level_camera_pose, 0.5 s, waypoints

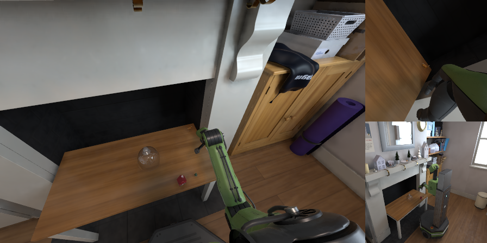R 124 609 446, 29 95 14, -40 -1 92, 20, tips 15 23 125, 15 72 126, 7 43 74, -10 41 66. Base. Head -14 45. Camera 690, 0 70 71, 100 0 0
R531652361529595514460499592020t500500500i500500500m500500500r500500500 B500500500 E500500

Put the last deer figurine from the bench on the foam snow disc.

R518654387527594520451496587011t500503500i500494500m499500500r500499500 E500499
